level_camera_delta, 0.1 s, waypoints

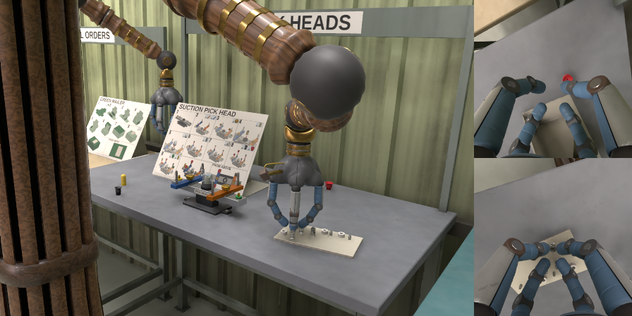R 159 448 1039, 0 100 0, 15 0 99, 23, tips 0 -21 179, 21 0 179, 0 21 179, -21 1 179. L -283 368 1779, 0 100 0, 30 0 95, 42, tips 0 31 179, 31 0 178, 0 -30 179, -30 0 179. Base. Camera 507, 1 26 96, 100 -3 0

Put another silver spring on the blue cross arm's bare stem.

R500503500500500500499t500500500i499500500m500499500r500500500 L500500500500501500501t500500500i500499500m500500500r500500500 B500500500
